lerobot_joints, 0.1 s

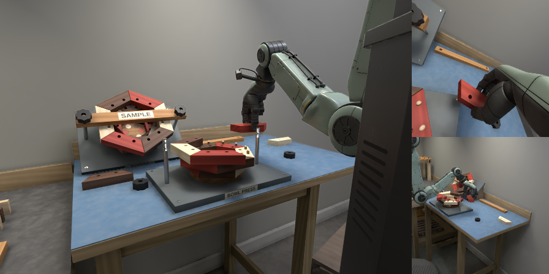R joints -31 1 125 -10 -90 13, 491 228 142, 1 0 -100, 97 25 1, 38, tips 19 27 148, 31 83 150, 8 84 149, -13 52 68. Torso joints 689. Base. Camera -355 251 281, 96 17 -22, 17 -99 -1
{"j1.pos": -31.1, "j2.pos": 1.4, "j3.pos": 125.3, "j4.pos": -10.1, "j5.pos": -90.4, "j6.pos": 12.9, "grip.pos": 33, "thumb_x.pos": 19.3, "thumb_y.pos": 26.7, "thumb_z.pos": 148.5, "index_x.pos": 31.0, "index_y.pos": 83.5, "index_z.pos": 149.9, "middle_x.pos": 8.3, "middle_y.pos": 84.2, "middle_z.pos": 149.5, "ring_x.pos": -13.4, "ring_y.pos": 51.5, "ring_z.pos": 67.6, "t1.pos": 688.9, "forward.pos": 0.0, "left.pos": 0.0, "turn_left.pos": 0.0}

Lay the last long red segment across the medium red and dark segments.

{"j1.pos": -40.2, "j2.pos": 2.7, "j3.pos": 125.7, "j4.pos": -16.1, "j5.pos": -94.3, "j6.pos": 21.3, "grip.pos": 20, "thumb_x.pos": 23.4, "thumb_y.pos": 66.5, "thumb_z.pos": 134.8, "index_x.pos": 28.4, "index_y.pos": 60.9, "index_z.pos": 142.9, "middle_x.pos": 7.2, "middle_y.pos": 64.5, "middle_z.pos": 141.7, "ring_x.pos": -13.4, "ring_y.pos": 50.7, "ring_z.pos": 68.1, "t1.pos": 688.9, "forward.pos": 0.0, "left.pos": 0.0, "turn_left.pos": 0.0}
